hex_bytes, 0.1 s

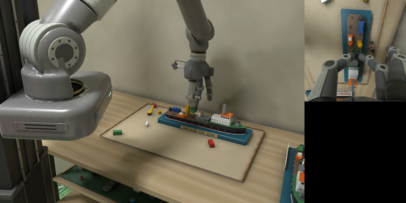R 172 457 1087, -1 100 0, 50 1 87, 9, tips 0 -12 176, 30 96 176, 0 20 178, -30 95 176. Base. Camera 567, 0 39 92, 100 -1 0

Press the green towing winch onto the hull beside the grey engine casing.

7FD7FB836800800800FFF800800800800800800800800800800800800800800800
